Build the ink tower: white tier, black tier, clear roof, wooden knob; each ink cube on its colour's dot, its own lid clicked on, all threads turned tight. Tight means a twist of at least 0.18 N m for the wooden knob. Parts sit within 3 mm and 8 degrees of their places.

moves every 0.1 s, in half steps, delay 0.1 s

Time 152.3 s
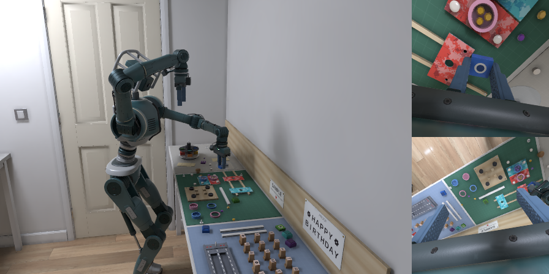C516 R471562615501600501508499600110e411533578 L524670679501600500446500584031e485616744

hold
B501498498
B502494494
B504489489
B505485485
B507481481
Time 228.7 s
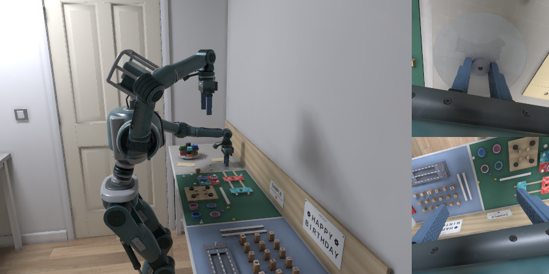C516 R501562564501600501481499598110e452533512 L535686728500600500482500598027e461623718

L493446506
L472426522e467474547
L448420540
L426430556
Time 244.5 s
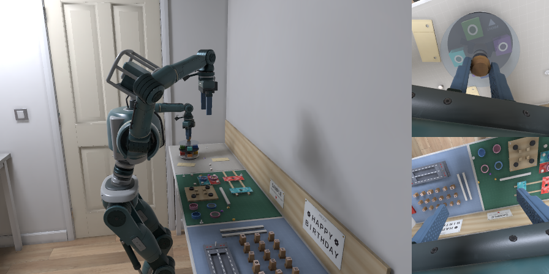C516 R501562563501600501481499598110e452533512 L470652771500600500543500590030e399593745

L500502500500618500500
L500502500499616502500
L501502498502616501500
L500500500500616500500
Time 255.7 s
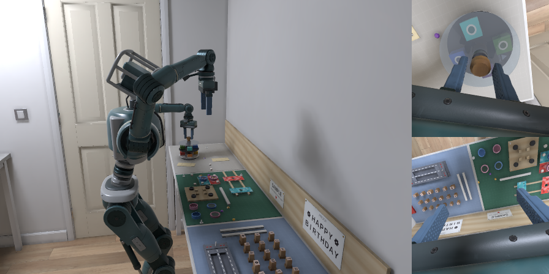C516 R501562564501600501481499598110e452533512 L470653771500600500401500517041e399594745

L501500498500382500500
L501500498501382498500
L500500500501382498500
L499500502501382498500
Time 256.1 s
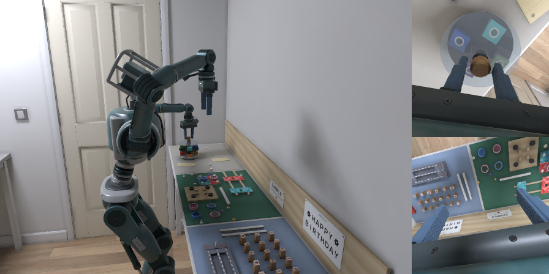C516 R501562564501600501481499598110e452533512 L470653771500600500425500434041e400594745

L502500501501382498500
L500500500500390500500
L500500500500432500500
L500500500500476500500
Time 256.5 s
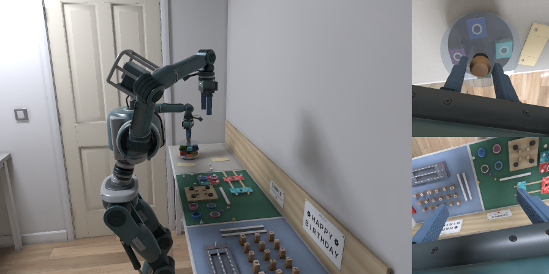C516 R501562564501600501481499598110e452533512 L470653771500600500496500400041e400594745

hold
hold
L500500500500500500460
hold
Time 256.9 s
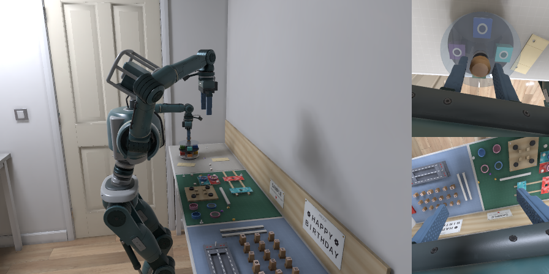C516 R501562564501600501481499598110e452533512 L470653771500600500501500400041e400594745

hold
hold
L500500500500510500500
L500498500500550500500
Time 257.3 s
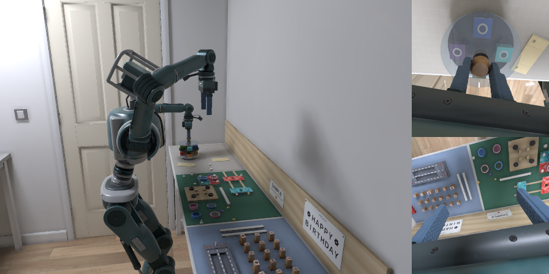C516 R501562564501600501481499598110e452533512 L470653771500600500500500400030e400594745

L500498500500594500500
L500498500500614500500
L500498500499616502500
L500498500499618502500
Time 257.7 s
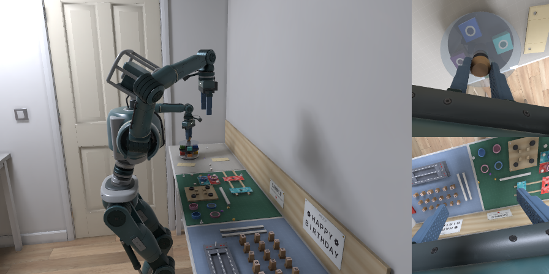C516 R501562564501600501481499598110e452533512 L470653771500600500437500423030e400594745

L500498500499618502500
L500500500499618502500
L500500500499618502500
L500500500499618502500
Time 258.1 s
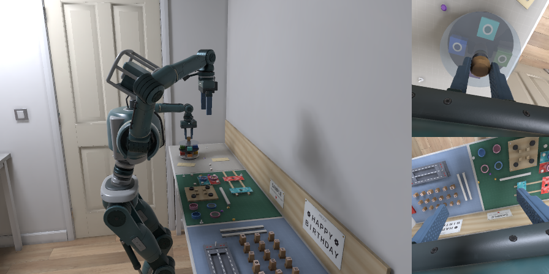C516 R501562564501600501481499598110e452533512 L470653771501600500401501489030e399593745

L500500500501618503500
L500500500501618503500
L500500500501618503500
L500500500501618503500
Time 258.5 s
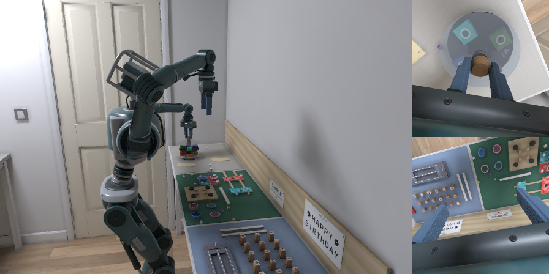C516 R501562564501600501481499598110e452533512 L470653771501600500428501570030e399593745

L502500501501618503500
L502500501501618503500
L502500501502618501500
L502500501500618500500
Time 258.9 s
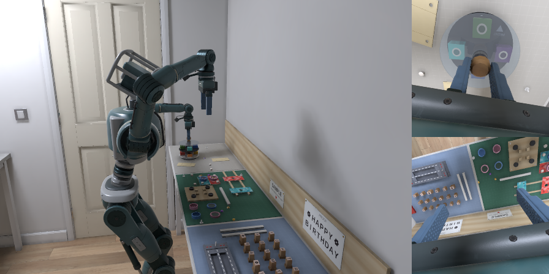C516 R501562564501600501481499598110e452533512 L470653771500600500509500600030e400594745

L502500501500618500500
L502500501502618501500
L500500500502618501500
L500500500499618502500
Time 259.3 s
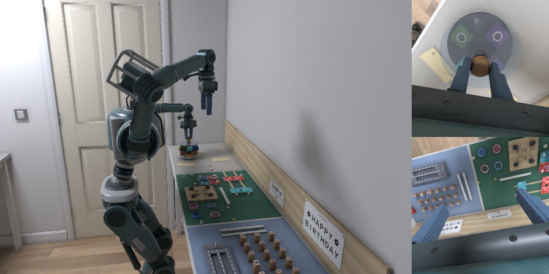C516 R501562564501600501481499598110e452533512 L470653772500600500588500547030e399593745

L501500498499618502500
L501500498499618502500
L500500500501618503500
L500500500501618503500
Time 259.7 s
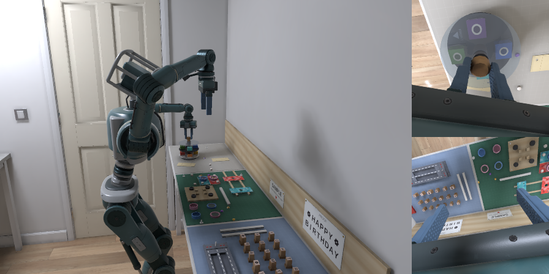C516 R501562564501600501481499598110e452533512 L470653772500600500596499472030e399594745

L500500500501610503500
L500500500502570501500
hold
hold
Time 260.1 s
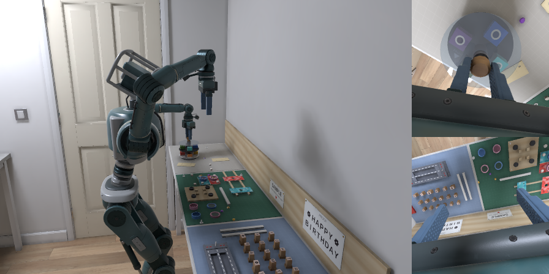C516 R501562564501600501481499598110e452533512 L470653771500600500552499415030e400594745

hold
L500500500500500500511
hold
hold
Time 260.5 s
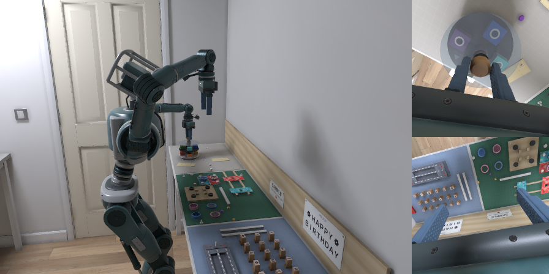C516 R501562564501600501481499598110e452533512 L470653771501600499551499414041e399594745

hold
L500500500502474501500
L500500500502426501500
L500500500500394500500
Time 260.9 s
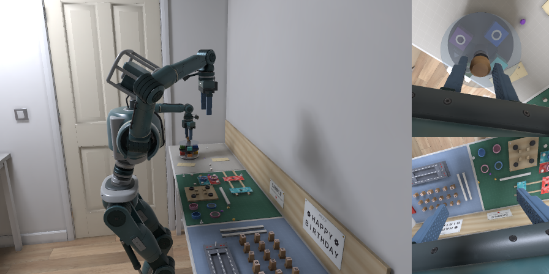C516 R501562564501600501481499598110e452533512 L470653771500600500563500422041e400594745

L500500500500384500500
L500500500501382498500
L500500500501382498500
L499500502500382500500
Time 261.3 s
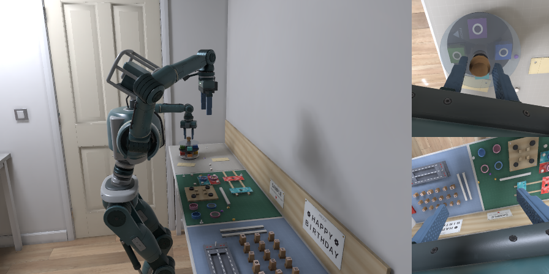C516 R501562564501600501481499598110e452533512 L470653771500600500600500509041e400594745

L500500500500382500500
L500500500501382498500
L500498500501382498500
L500498500500382500500
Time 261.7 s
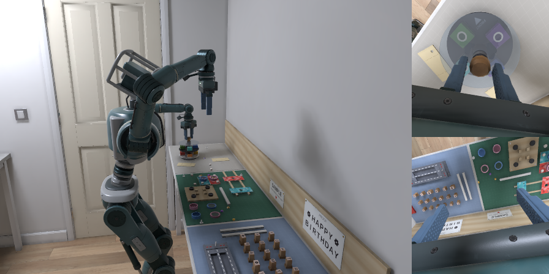C516 R501562564501600501481499598110e452533512 L470653772500600500565500576041e400594745

L500500500500382500500
L500502500501382498500
L498500499501382498500
L498500499500382500500
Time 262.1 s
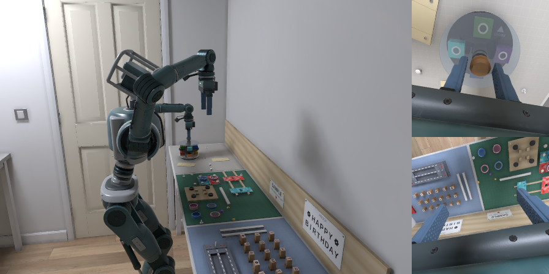C516 R501562564501600501481499598110e452533512 L470653771500600500482500598041e400594745

L500500500500382500500
L502500501501382498500
L500500500501382498500
L500500500501382498500
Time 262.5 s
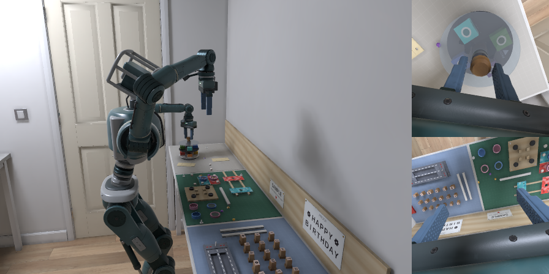C516 R501562564501600501481499598110e452533512 L470653771500600500407500538041e400594745

L500500500501382498500
L500500500501384498500
L500500500500384500500
L500500500498382499500
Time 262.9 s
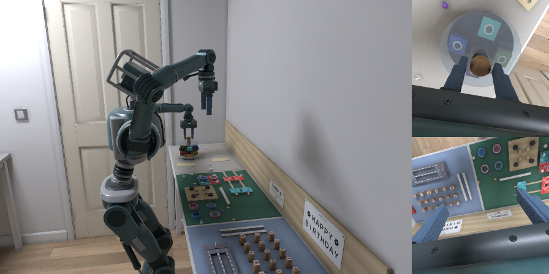C516 R501562564501600501481499598110e452533512 L470653771500600500412500453041e400594745

L500500500501382498500
L500500500501382498500
L500500500501382498500
L500500500500408500500
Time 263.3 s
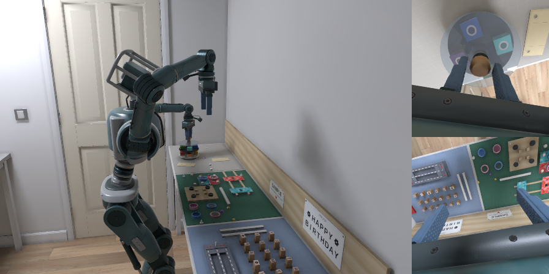C516 R501562564501600501481499598110e452533512 L470653771500600500481500402041e399594745

L500500500500456500500
hold
L500500500
L500500500500500500500
hold
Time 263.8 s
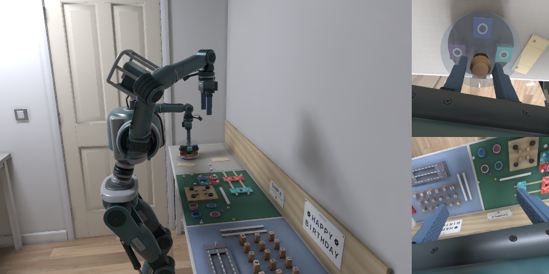C516 R501562564501600501481499598110e452533512 L470653771500600500501500400041e400594745

L500500500
L500500500500500500460
hold
hold
hold
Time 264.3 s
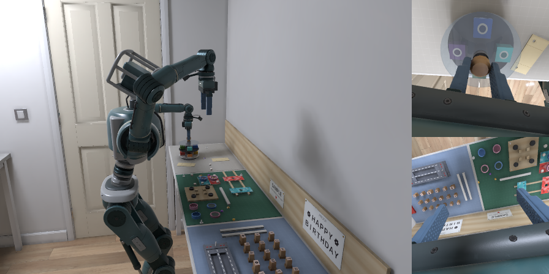C516 R501562564501600501481499598110e452533512 L470653771500600500501500400030e400594745

L500500500500528500500
L500500500500574500500
L500500500499606502500
L500500500499616502500
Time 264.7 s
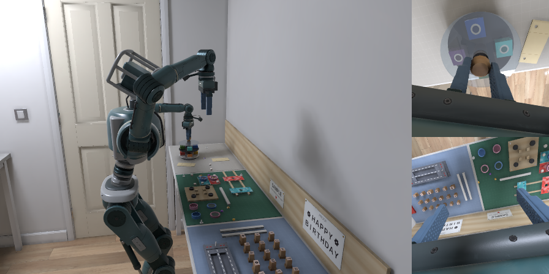C516 R501562564501600501481499598110e452533512 L470653771500600500455500410030e400594745

L500500500499618502500
L500500500499618502500
L500500500499618502500
L500500500499618502500
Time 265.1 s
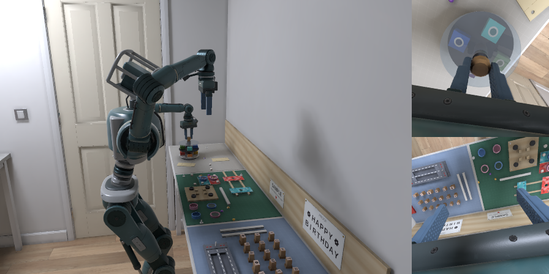C516 R501562564501600501481499598110e452533512 L470653771501600500403501478030e399593745

L500500500499618502500
L500500500501618503500
L500500500501618503500
L500500500501618503500
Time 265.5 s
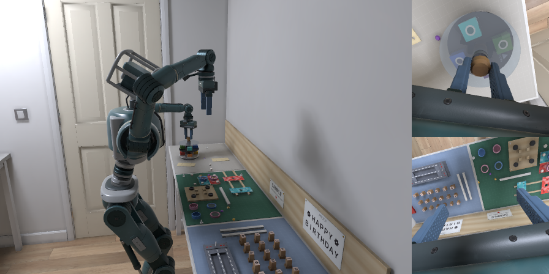C516 R501562564501600501481499598110e452533512 L470653771501600500415501553030e399593745

L500500500501618503500
L500500500501618503500
L500500500501618503500
L500500500501618503500
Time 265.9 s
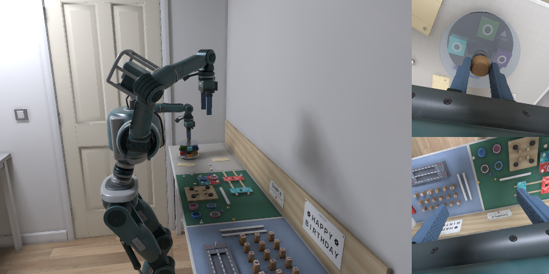C516 R501562564501600501481499598110e452533512 L470653771500600499487501599030e399593745

L500500500502618501500
L500500500500618500500
L500500500500618500500
L500502500502618501500
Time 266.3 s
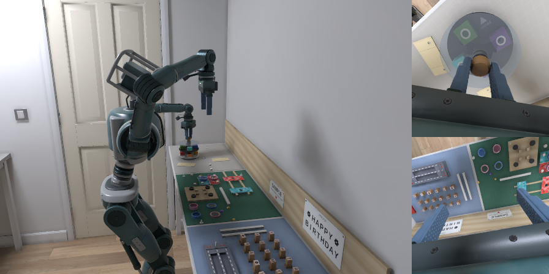C516 R501562564501600501481499598110e452533512 L470653771500600500568500573030e399594745

L500502500501618503500
L500502500499618502500
L500502500499618502500
L500502500499618502500
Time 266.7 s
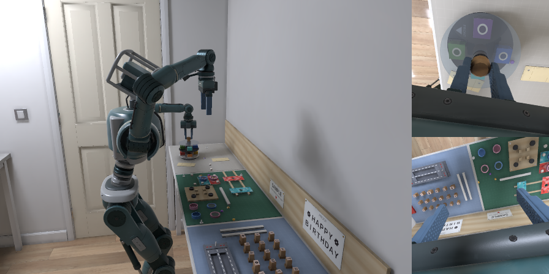C516 R501562564501600501481499598110e452533512 L470653771500600500600500493030e399594745

L500502500499618502500
L500502500501618503500
L500502500501592503500
L500502500501544503500
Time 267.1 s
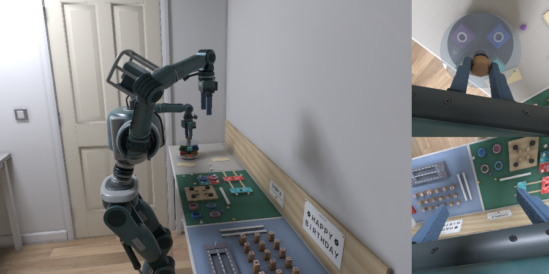C516 R501562564501600501481499598110e452533512 L470653771501600500560499420030e399594745

hold
hold
L500500500500500500511
hold
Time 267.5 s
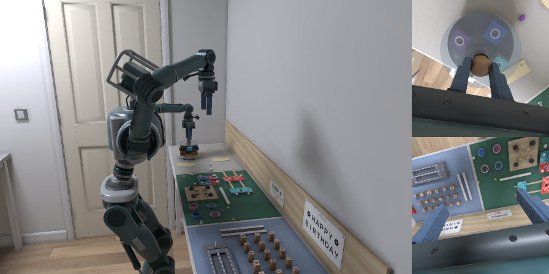C516 R501562564501600501481499598110e452533512 L470653771500600499551499414033e400594745

hold
L500500500
L500500500502492501500
L500500500502454501500
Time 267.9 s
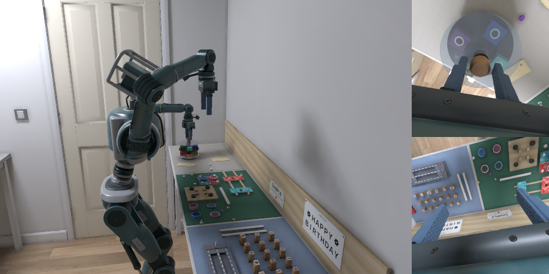C516 R501562564501600501481499598110e452533512 L470653771500600500553500415041e400594745

L500500500500414500500
L500500500501396498500
L500500500501392498500
L499500502500392500500
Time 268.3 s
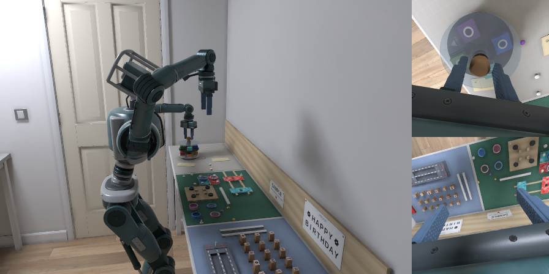C516 R501562564501600501481499598110e452533512 L470653771500600500592500461041e400594745

L499500502500392500500
L500500500501392498500
L500500500501392498500
L500500500500392500500
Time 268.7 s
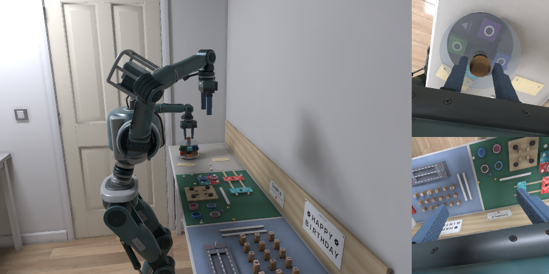C516 R501562564501600501481499598110e452533512 L470653772500600500592500540041e400594745

L500500500500392500500
L500500500501392498500
L500500500501392498500
L500500500500392500500
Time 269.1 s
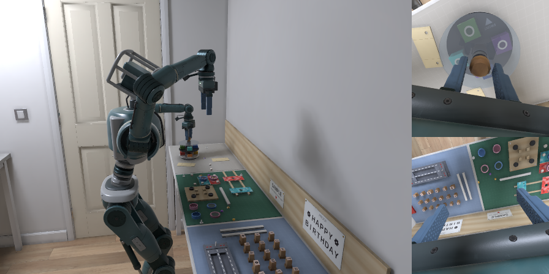C516 R501562564501600501481499598110e452533512 L470653772500600500534500594041e400594745

L500500500500392500500
L500500500501392498500
L498500499501392498500
L500500500500392500500
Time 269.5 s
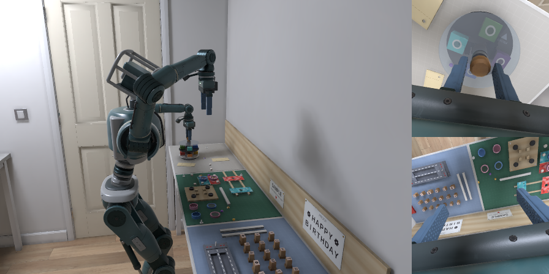C516 R501562564501600501481499598110e452533512 L470653771500600500446500584041e399594745

L501500498500398500500
L501500498501436498500
hold
hold
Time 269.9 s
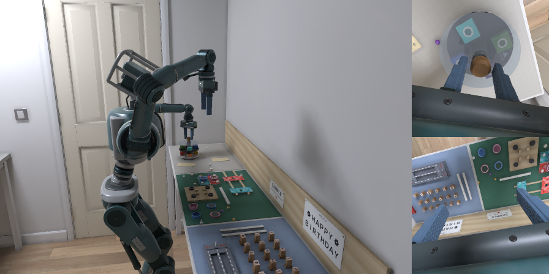C516 R501562564501600501481499598110e452533512 L470653771500600501413500549041e399593745

hold
L499500502500500500460
hold
L500500500
